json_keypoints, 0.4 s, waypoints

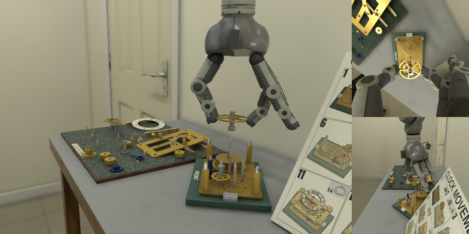R 619 1 148, 1 1 -100, 75 -66 0, 51, tips 0 -39 176, 30 101 174, 0 35 178, -30 103 173. Base. Camera 267 -438 267, 45 86 -22, 89 -46 1
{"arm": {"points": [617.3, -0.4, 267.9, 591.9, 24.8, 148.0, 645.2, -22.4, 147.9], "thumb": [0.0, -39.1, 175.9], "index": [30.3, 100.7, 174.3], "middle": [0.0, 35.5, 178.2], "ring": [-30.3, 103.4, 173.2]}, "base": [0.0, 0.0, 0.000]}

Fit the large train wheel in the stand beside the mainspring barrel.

{"arm": {"points": [616.3, -1.0, 233.9, 596.5, 19.2, 113.9, 638.6, -18.0, 113.9], "thumb": [0.0, -33.0, 174.3], "index": [30.3, 100.6, 174.3], "middle": [0.0, 25.7, 175.7], "ring": [-30.3, 109.0, 169.4]}}
